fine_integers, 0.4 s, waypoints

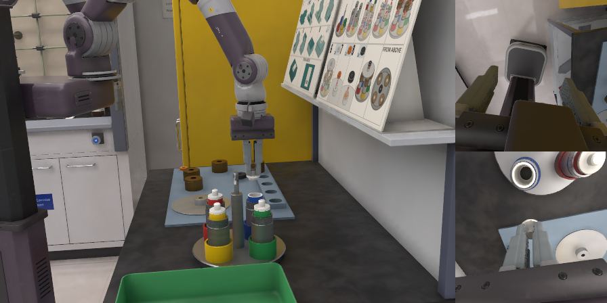R -4 -615 150, 1 1 -100, -33 94 0, 11. L 413 4 231, 0 0 -100, 0 -100 0, 94. Base. Camera -1024 -873 442, 93 29 -23, 29 -96 -4
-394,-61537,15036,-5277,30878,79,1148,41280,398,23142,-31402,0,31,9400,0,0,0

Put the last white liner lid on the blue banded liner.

-6953,-63511,15575,-5291,30969,56,46,41233,390,23161,-31396,0,20,9400,-4,2,0
